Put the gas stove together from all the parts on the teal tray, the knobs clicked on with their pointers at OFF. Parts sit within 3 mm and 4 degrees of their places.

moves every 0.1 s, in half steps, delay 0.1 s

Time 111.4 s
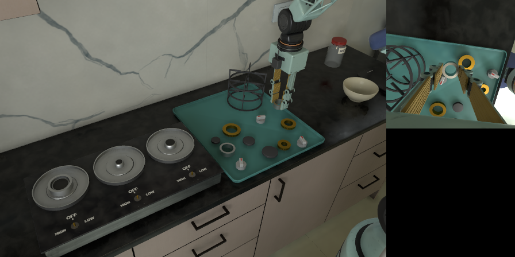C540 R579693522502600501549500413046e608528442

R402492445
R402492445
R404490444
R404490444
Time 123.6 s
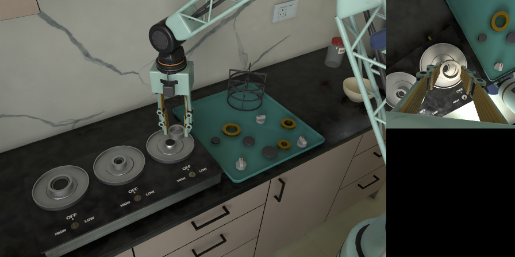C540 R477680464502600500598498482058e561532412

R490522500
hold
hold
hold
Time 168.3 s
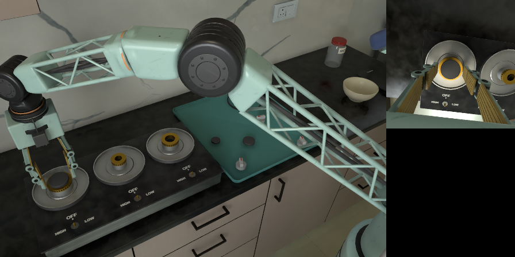C540 R391684415500600500587500550074e504575393

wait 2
R502482501
R509464505
R535454521
R563462537500500500483
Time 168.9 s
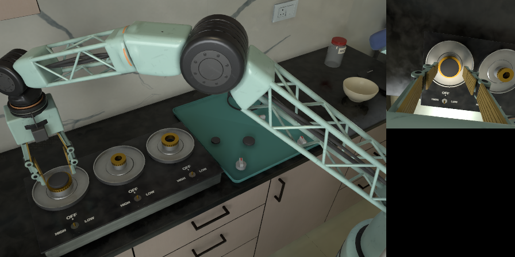C540 R392679416500600500587500550074e505573393

R584474549
R592488552
R593500556
R595502555
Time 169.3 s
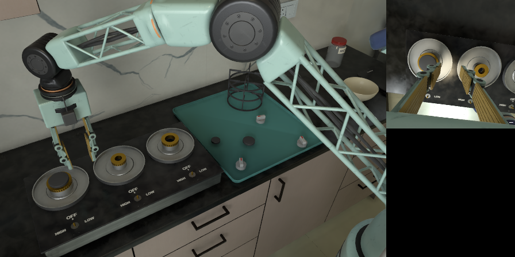C540 R410675427499600500587501550057e519558397

R595502555
R595504555
R593504556
R593504556
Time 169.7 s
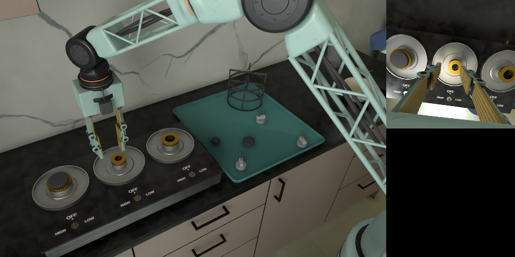C540 R433676440498600500587502550057e537544403

R593502556
R595502555
R592504555
R593504556
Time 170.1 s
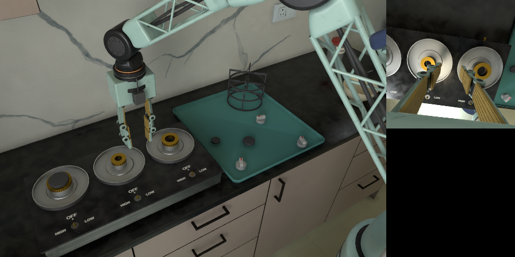C540 R452677451498600500587502550057e547538407

R593504556
R593504556
R593506556
R593504556
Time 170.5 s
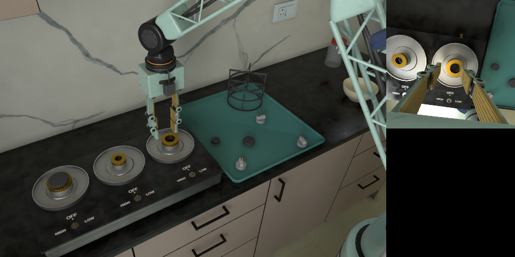C540 R474678464498600500587502550057e562531412

R595506555
R593510556
R592518555
R589524555
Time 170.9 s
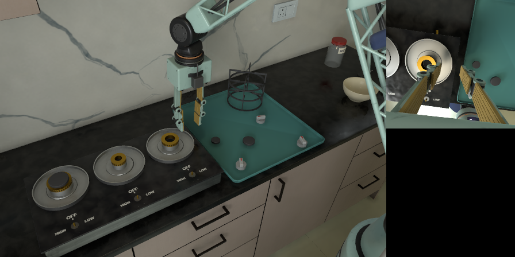C540 R492680475498600499587502550057e570528416

R586536553
R580552548
R563570539
R545578530
